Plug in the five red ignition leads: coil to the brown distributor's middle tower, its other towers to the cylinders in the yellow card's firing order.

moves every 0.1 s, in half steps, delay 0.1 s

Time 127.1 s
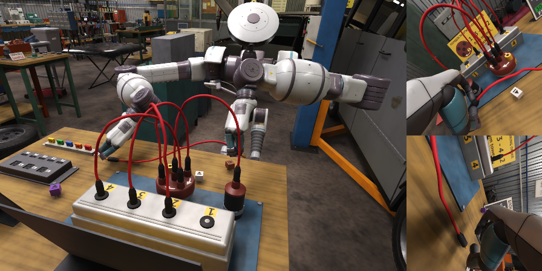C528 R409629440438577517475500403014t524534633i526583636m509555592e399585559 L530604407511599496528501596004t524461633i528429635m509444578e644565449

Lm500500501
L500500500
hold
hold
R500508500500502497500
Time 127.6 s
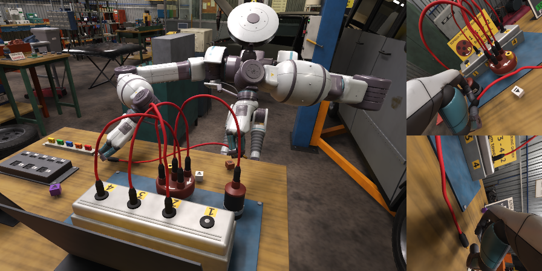C528 R409630440438577516475500403014t524534633i526583636m509555592e399586559 L530604407511599496528501596005t525462633i527429635m509444578e645565450

R500516500501506496500
R500522500499506494500
R500526500498506496500
R499526502500506497500
R500524500
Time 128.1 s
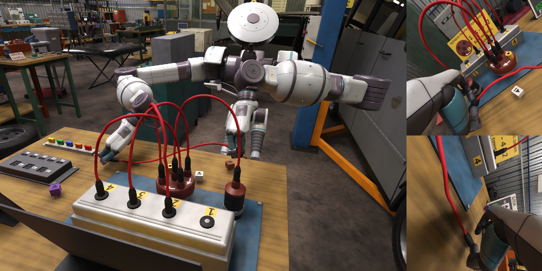C528 R409635440442579519470501405014t524534633i526583636m509555592e400588559 L530604407511599496528501596005t525462633i527429635m509444578e645565450

R500518500
R500512500498500499500
R500506500
hold
Rt501501500
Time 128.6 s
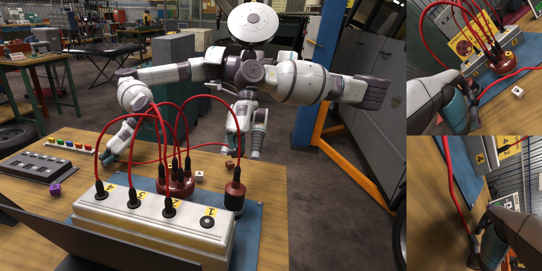C528 R410638440443580519469501405015t523534633i526583636m509555592e400589558 L530604407511599496528501596005t526462633i527429635m509444578e645565450

Ri500499500
Rt501499500i500498500
Ri501495500
Ri501495500
Ri501495500
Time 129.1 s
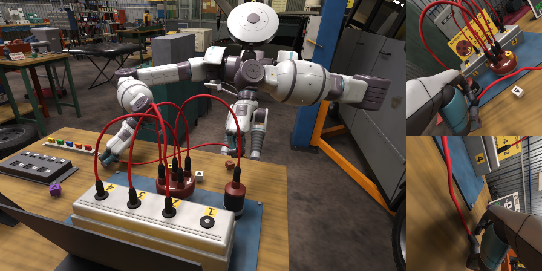C528 R410638440443580519469500405014t524533633i526580635m509555592e400589558 L530604407511599496528501596005t526462633i527429635m509444578e645565450

Ri501495500
Ri500495500 Lt500492496i501507496
Ri500495500
Ri500495500
Ri500495500
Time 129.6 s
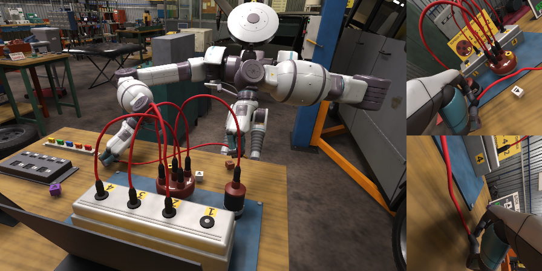C528 R410638440443580519469500405010t524533633i527572635m509555592e400589558 L530604407511599496528501596005t525462633i527429635m509444578e645565450

Ri500495500
Ri500495500
Rt500502500i500499500
Rt501508498i501495497m500500498
Rt502515495i503489493m500499496
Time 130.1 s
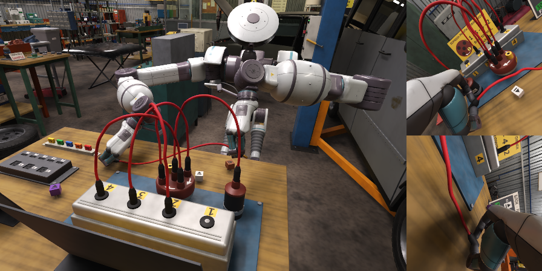C528 R410638440443580519469500405007t524533633i527567635m509555592e400589558 L530604407511599496528501596005t525462633i527429635m509444578e645565450

Rt502518493i503485490
Rm500500496
Rt503518492i501481489m500500496
Rm500500496
Rm500500496
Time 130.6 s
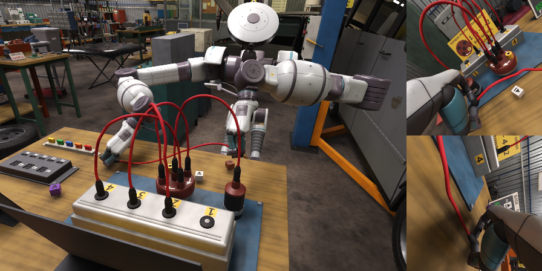C528 R410638440443580519469500405004t523536634i528568636m509554586e400589558 L530604407511599496528501596005t525462633i527429635m509444578e645565450

hold
Rm500500496
R497504500 L498498499
R501490498 L501486496
R508470496m500501498e502484491 L506470492e505482504
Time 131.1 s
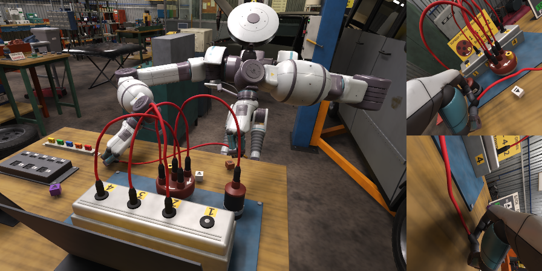C528 R410637440443580519469501405004t523536634i527568636m509554581e400589558 L530604407511599496528501596005t525462633i527429635m509444578e645565450

R526448489498500499500t503517491i504482488e506478479 L515452484501500506500e515476506
R544432481498500496500t502513493i503485491m500501498e509478467 L523438472500498510500
R560426473494502488500t502509496i502489494m500501498e513480460 L533434459501496516500
R568426466487502480500m500501499e513480462 L534434451503496522500
R568430466485504474500e512484467 L535440446504496525500
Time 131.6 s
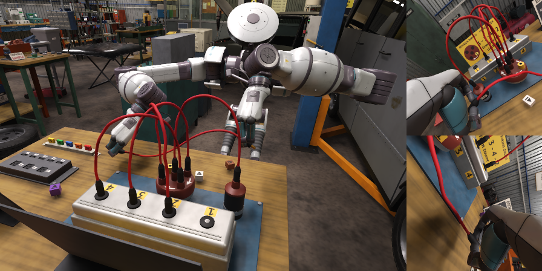C528 R420623435448584516468499405005t524536634i527568637m509556578e401585552 L535590400503600497527502596005t525462633i527429635m509444578e650561451

R571430465483504470500i502490494e513486470 L531442445503498527500
R570432463482504467500e513490470 L527448443501498528500t501491497i502508496
R571434461481504466500e514492468 L524452441501496528500
R569438461481504466500e513494472 L517462440503496527500
R567438460481504468500 L509464437503496527500t501492497i501508496
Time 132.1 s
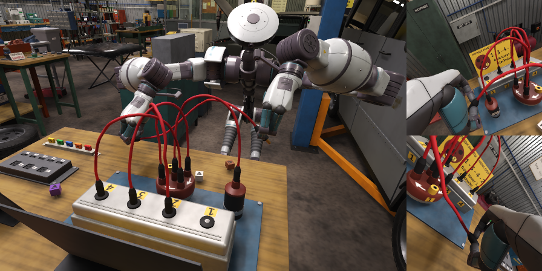C528 R440605425474596503464493407006t524536634i527568637m509556578e405581544 L541575385479598499523506597004t524462633i528429635m509444578e659562454

R563442459482504467500 L501472438504496528500t501491496i501509495
R560450460482504467500t502510495i503489493m500500501 L495480439504496528500t501489495i501510494
R554454461482506467500 L487486440504496528500t502487495i502512493
R552460464483506465500i502489493e511506478 L479494442504496528500t502485494i503514492
R543468465483506465500e508510486 L470500443504496528500t502484493i503515491e474522488
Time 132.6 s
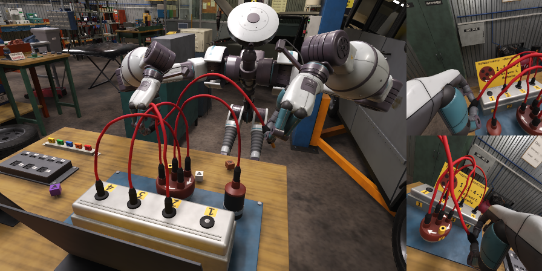C528 R457591414503599488457491410005t524537634i530568636m509556579e409581536 L540569369456590503519506598004t524462633i527429635m509444578e658567454

R541474465482506464500t502511495i500487493e507518490 L462508444505496526500t503482492i503517490e470522487
R537482467482506464500t502513494i501485491 L455512447505494526500
R530490470483508465500t502511495i499487492 L450526450505494526500
R524500471485508466500t502513494i499486491 L444534451506494529500i504517489
R523508472485508466500t503516492i503484489 L442538454506494529500
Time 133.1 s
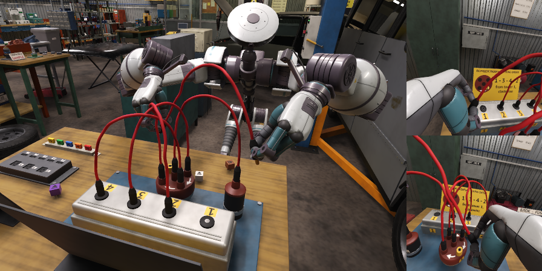C528 R468585404532591473449493414005t524536635i527568637m509556579e411586533 L528572355436577506514504599004t524461633i527429635m509444578e648574450

R521518476483508465500t503518491i504483488 L438544459507494528500
R517526478482510467500t503519490i503481487e497548518 L439548462507494528500e452542491
R512536481484510468500 L438556466507494525500
R510542483484510468500t503518491i504482488 L440560470506494522500
R510548487489508474500 L448564476504496515500
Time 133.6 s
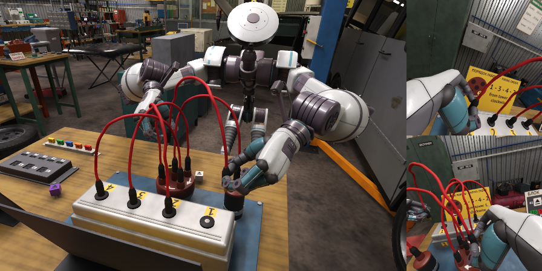C528 R474591398554573458440498420005t524536634i528568636m509556579e412598535 L512583345420559507509500600004t524461633i527429635m509444578e635585447

R507548490493504482500t503519490i504481487 L460564480501498508500
R505538494496502492500t502516492i503484490m500500499 L476552489t503484492i504516490
R502530497t502511494i502488492m500500498 L488536496t502488495i502512493m500500499
Rt502509495i502490494m500500499 L496518499t502492497i502508495
R502504501 L500506500t502493497
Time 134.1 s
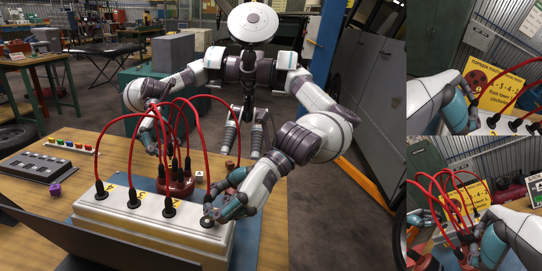C528 R475601395560565453438501422005t524536634i527568636m509556577e412608538 L504596341416554507508499600004t524461633i527429635m509444578e626594447

R500500500m500500501
hold
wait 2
R500500500498500499500
R500502500 L500502503501500498500
R498506499498500499500 L500504503501500496500
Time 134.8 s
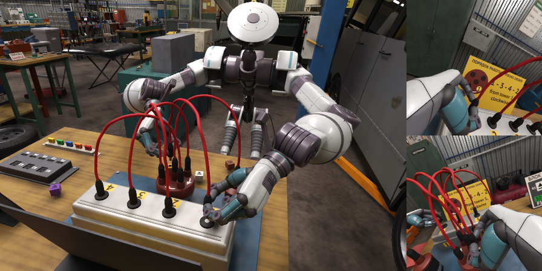C528 R475601395560565453438501422005t525536634i528568636m509556578e412609539 L504596341416554507508499600004t524462633i528429635m509444578e626595447

R498508499500500497500e496500505 L502504501502500494500e501486498
R497510498500500497500 L500504500502500494500
R496508499497500498500
R497508500 L499504502
R500510500 L502506501
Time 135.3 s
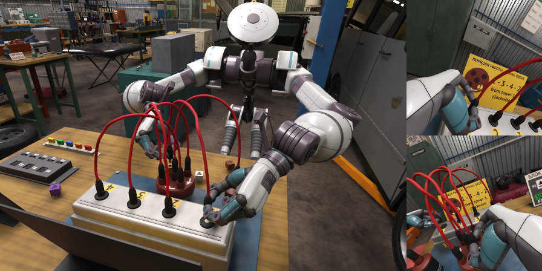C528 R475603395561563452438501422005t525536634i528568636m509556578e412610540 L504597341419558508508498600004t524462633i528429635m509444578e626593447

R501510498 L500508500
R501512498 L501510498
R500512500 L500512500
R499512502 L500512500
R499510502 L499512502
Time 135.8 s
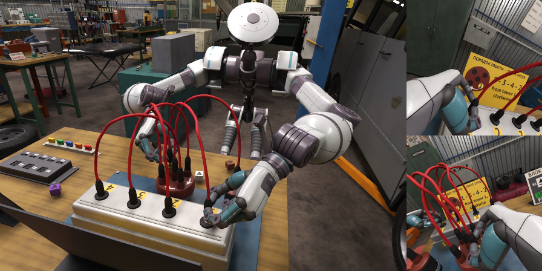C528 R475606395561563452438500422005t525536634i528568636m509556578e412611541 L504600341419558508508498600004t524462633i528429635m509444578e626594447

R500510500 L500512500
R500512500501500498500 L500512500
R501516498t501510495i501489493 L500518500t501490496i501510495m500500501
R501518498t501512495i501487493 L500518500t502488495i502511494
R501520498t501514494i503486492 L500520500t502487495i502513493
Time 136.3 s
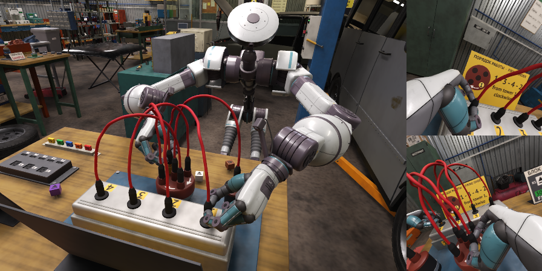C528 R475607395561562452438501422005t525536634i528568636m509556578e412612541 L504601341418557508508498600004t525461633i527429635m509444578e626595447

R501518498t501515493i503484491 L497520500t502485494i503515492
R501520498t501517491i504482489 L500520500t502483493i503517491
R501522498t501519491i504481488 L498524499t502482492i503517490
R502526497 L498528499
R502530497 L497532498t502483492i502518489
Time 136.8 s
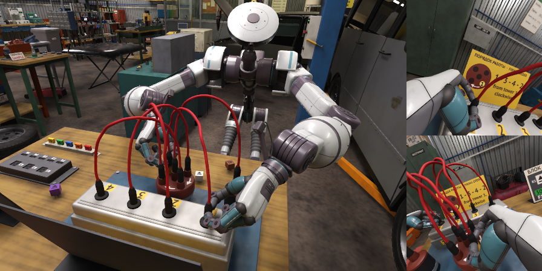C528 R475609395562562451438500422005t526536634i528568636m509556578e412614542 L504603341418557507508499600004t525461633i528429635m509444578e627597447

R502534497t501519490 L497534498
R502540497 L497538498t501483492i501517490
R502544497e500508507 L495542496
R502538497 L497546498
R502542497 L497540498
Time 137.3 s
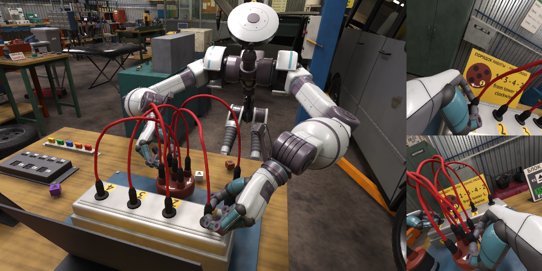C528 R475611395562562451438500422005t527537634i528568636m509556578e412614542 L504605342418557507508499600004t527460632i527427635m509444578e626598447

R502546497 L497544498
R499506494503500500500 L498508496503500500500
hold
R501506496
hold
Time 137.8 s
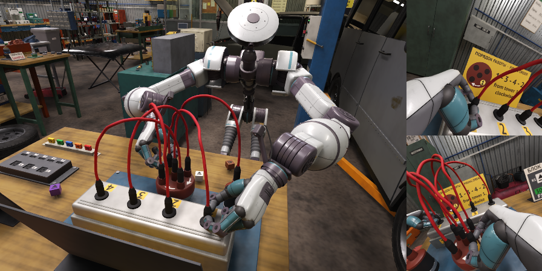C528 R474611395562562452438501422005t527537634i528568636m509556578e412614542 L504605341418557508508498600004t527460632i527428636m509444578e627598447

hold
hold
R504504498 L497506500501500498500
R504500498 L497502500
hold
hold
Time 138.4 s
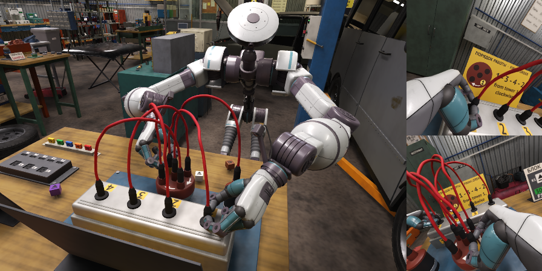C528 R475611395561562452438501422005t527537634i528568636m509556578e412614542 L504605341419558508508498600004t526460632i527428636m509444578e627597447

R502500497t500510496i502490495 L498500499t500491496i502510495
R502498497t501500500i500499500 Lt500501500i500501500
Rt500499500i500501500 L498498499i500499500
R502498497
R501498498t500499500i500501500 Lt500501500i500498500
R500496500t501498500i500502500 L502498501
R492490507t501495500i499506500m500500501 L513492500t500505501i499494500m500500501
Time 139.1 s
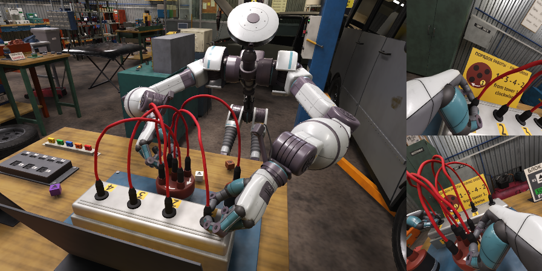C528 R475610395562562452438501422007t526535634i528569637m509556578e412614542 L504605341419558508508498600006t526462633i527426636m509444578e626597447

R481484516t499492500i498512499m500499506 L527484497t500509500i499490499m500501506
R468468526t498492501i498514499m500498509 L545472493t499507501m500500507
R458454533t498497499i499509499m500498509e475470534 L558458493t498502500m500500507
R450440540500498500500t499501499m500500507e470458540 L566446492m500500507
R448434543t499503499m500500506 L573440492t499498500m500501506
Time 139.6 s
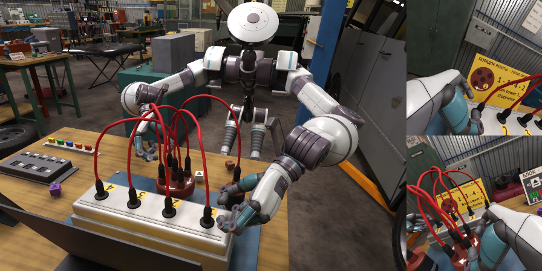C528 R469604400562562451437501422022t525526634i526584635m509554587e409610547 L512599340419558508508498600019t525470633i526416635m509445586e632595448

R443438547t500503500 L575442493m500501505e548472506
R441446549t500503500 L578450493
R445456544502500501500t500503500 L572458494
R454464535 L559466494
R465474524500500500500 L544474495
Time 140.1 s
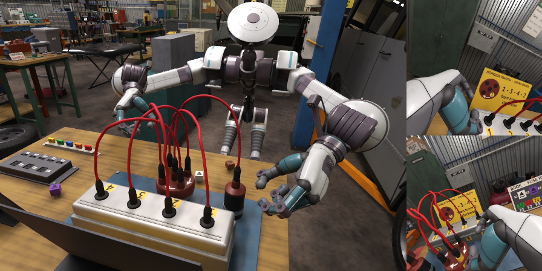C528 R454589412562562452438501422018t525531633i526585635m509554593e402601559 L532585339419558508508498600017t524468633i526416635m509446592e644590449

R476482515 L530484497
R488490506 L514492498
R496496502 L504498498
hold
hold
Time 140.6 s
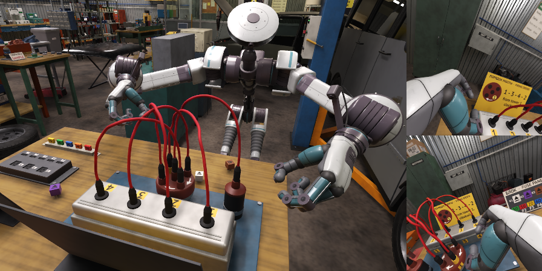C528 R449584416562562452438501422017t524532633i526585635m509554593e400599563 L539581338419558508508498600017t524468633i526416635m509446592e647588450

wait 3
R502500501
hold
R500500500
hold
hold
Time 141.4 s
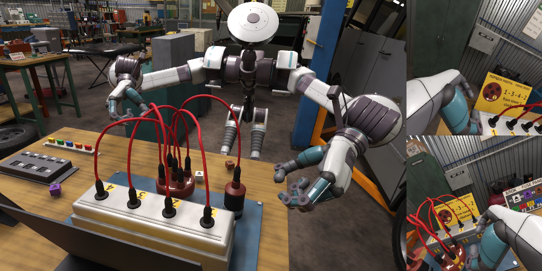C528 R449584416562562452438501422017t524532633i526585635m509554593e400599563 L539581338419558508508498600017t524468633i526416635m509446592e647588450

hold
hold
hold
hold
hold
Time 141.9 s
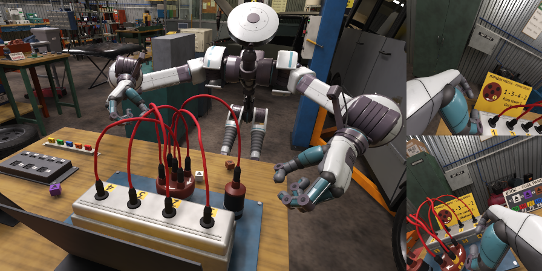C528 R449584416562562452438501422017t524532633i526585635m509554593e400599563 L539581338419558508508498600017t524468633i526416635m509446592e647588450

done
